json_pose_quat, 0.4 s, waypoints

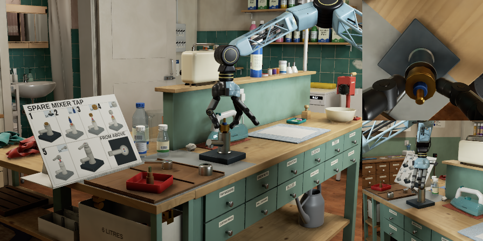R 731 246 147, 1 0 -100, -74 -67 0, 36, tips 0 -34 176, 30 123 159, 0 26 178, -30 122 159. Camera -391 1740 482, 66 -73 -17, -74 -67 0
{"arm": {"position": [0.731, 0.246, 0.147], "rotation": [0.001, 0.915, -0.404, 0.004], "gripper": 0.036, "thumb": [0.000, -0.034, 0.176], "index": [0.030, 0.123, 0.159], "middle": [0.000, 0.026, 0.178], "ring": [-0.030, 0.122, 0.159]}}

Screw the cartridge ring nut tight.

{"arm": {"position": [0.731, 0.247, 0.147], "rotation": [0.001, 0.840, -0.543, 0.003], "gripper": 0.021, "thumb": [0.000, -0.009, 0.168], "index": [0.030, 0.109, 0.169], "middle": [0.000, -0.009, 0.162], "ring": [-0.030, 0.109, 0.169]}}
